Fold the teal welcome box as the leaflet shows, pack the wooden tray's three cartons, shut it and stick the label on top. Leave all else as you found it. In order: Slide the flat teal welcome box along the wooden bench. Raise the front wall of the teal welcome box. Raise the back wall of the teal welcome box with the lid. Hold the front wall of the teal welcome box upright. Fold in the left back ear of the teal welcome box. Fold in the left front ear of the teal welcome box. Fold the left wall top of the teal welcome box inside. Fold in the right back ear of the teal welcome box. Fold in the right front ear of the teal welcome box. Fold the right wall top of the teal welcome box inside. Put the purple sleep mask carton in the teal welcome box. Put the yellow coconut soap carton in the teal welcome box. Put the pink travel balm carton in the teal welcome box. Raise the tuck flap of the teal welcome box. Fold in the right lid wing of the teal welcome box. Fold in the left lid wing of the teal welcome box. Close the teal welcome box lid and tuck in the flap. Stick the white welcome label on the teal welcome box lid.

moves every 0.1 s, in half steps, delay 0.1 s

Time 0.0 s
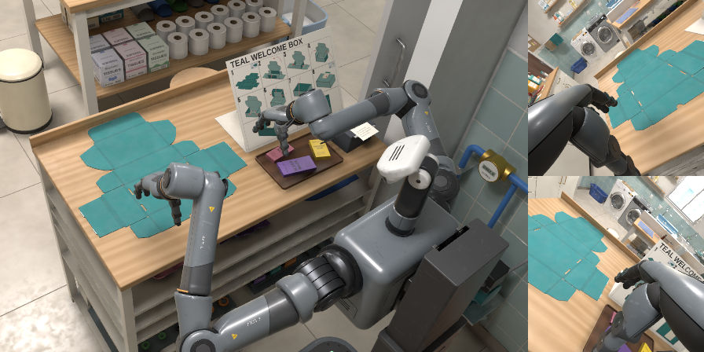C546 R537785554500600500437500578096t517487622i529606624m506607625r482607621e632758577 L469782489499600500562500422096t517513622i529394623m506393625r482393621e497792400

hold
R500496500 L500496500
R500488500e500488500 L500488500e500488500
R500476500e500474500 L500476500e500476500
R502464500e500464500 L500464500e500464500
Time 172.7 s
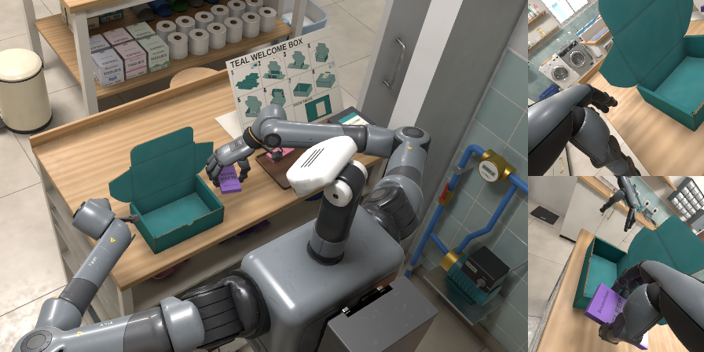C546 R507805531498600499404498474052t517512624i526579624m506581625r484582621e616748518 L431806485505600506532504405096t517513622i529394624m506393625r482393621e432748370

R426506453500466500500
R418522456500472500500
R421536463500478500500
R451530478500488500500
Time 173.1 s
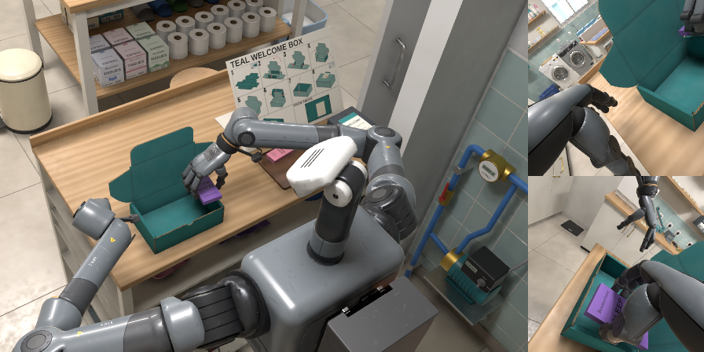C546 R493806523498600499412498453052t517512624i526579624m506581625r484582621e599753521 L431806485505600506532504405096t517513622i529394624m506393625r482393621e432748370

R483510492500496502500
hold
hold
hold
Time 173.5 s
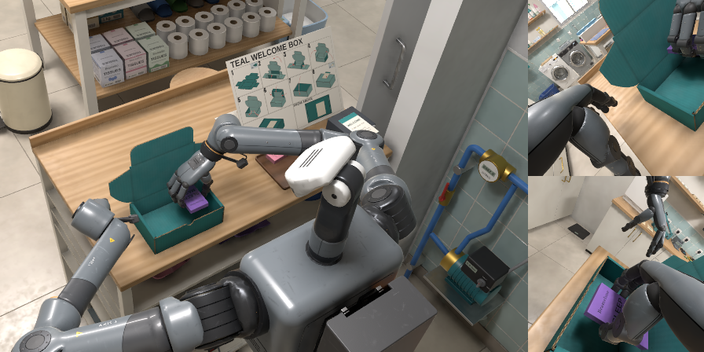C546 R484811519498600498416498446052t517512624i526579624m506581625r484582621e592756521 L431806485505600506532504405096t517513622i529394624m506393625r482393621e432748369

hold
R498536500
R500570500500498500500
R502576500e491524491
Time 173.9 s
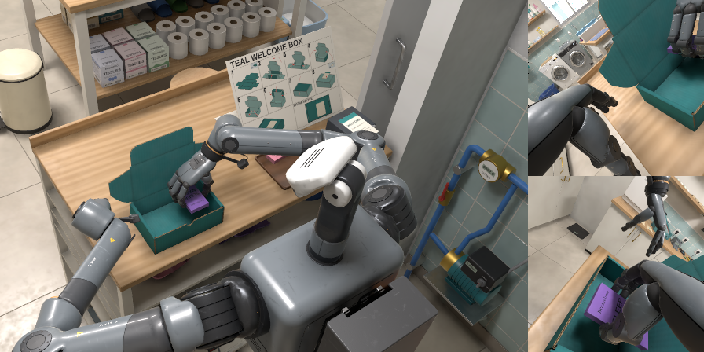C546 R484813519498600499416497446052t517512624i527579624m506581625r484582621e592757520 L431806485505600506532504405096t517513622i529394624m506393625r482393621e432748370

R502558502
R500542502
R500534500
R500530498
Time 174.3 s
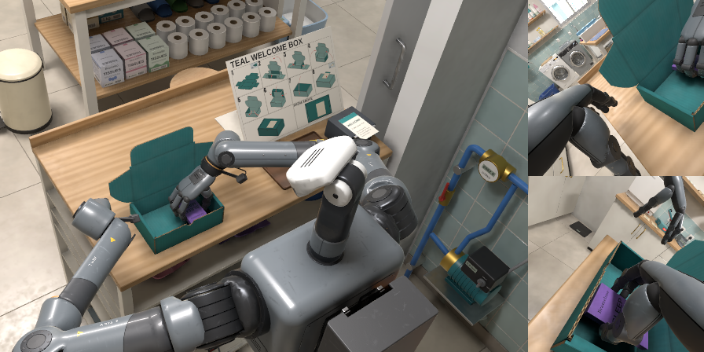C546 R485827519498600498416497445052t517512624i526579624m506581625r484582621e590762518 L431806485505600506532504405096t517513622i529394624m506393625r482393621e432748370

R502528500
R500518500
hold
hold
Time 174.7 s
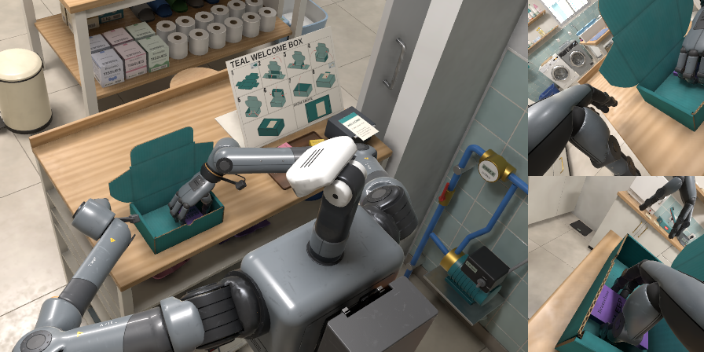C546 R485832519498600498416497445052t517512624i526579624m506581625r484582621e589765517 L431806485505600506532504405096t517513622i529394624m506393625r482393621e432748370

hold
hold
R500502500
R500504500t500506500i500497500m500498500r500499500
Rt500502500i500499500m500499500
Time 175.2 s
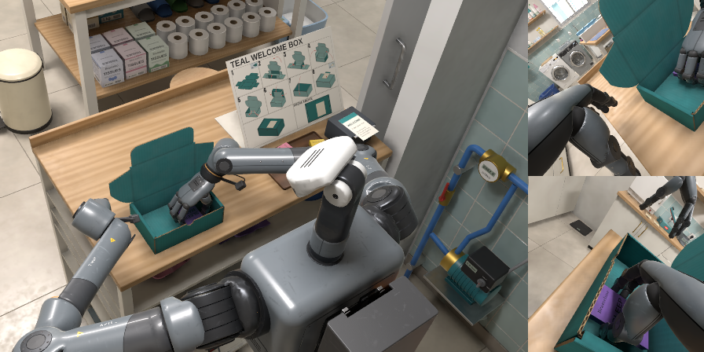C546 R485833519498600498416497445052t517512624i527579624m506581625r484582621e589765517 L431806485505600506532504405096t517513622i529394624m506393625r482393621e432748370

Rt500499500i500501500m500501500r500501500
Rt500499500i500501500m500501500r500502500
Rt500498500i500502500m500502500r500503500
Rt500498500i500503500m500503500r500503500
Rt500495500i501506500m500505500r500504500
Rt500495500
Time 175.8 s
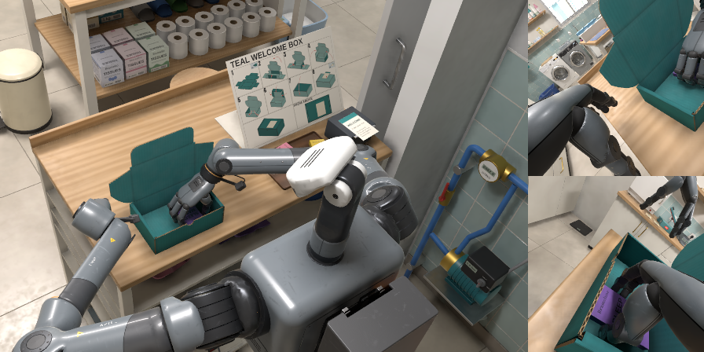C546 R485833519498600498416497445057t517509624i527582624m506583625r484585621e589765517 L431806485505600506532504405096t517513622i529394624m506393625r482393621e432748370

Rt500495500
hold
R502494500
R502462500
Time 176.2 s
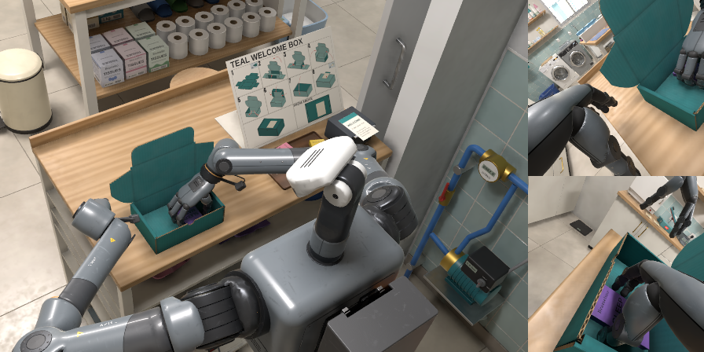C546 R485833519498600498416497445066t517505624i527587624m506587625r484587621e589765517 L431806485505600506532504405096t517513622i529394624m506393625r482393621e432748370

R500428500t500502500
R500408500
R506410501
R530418512502504498500e536456514
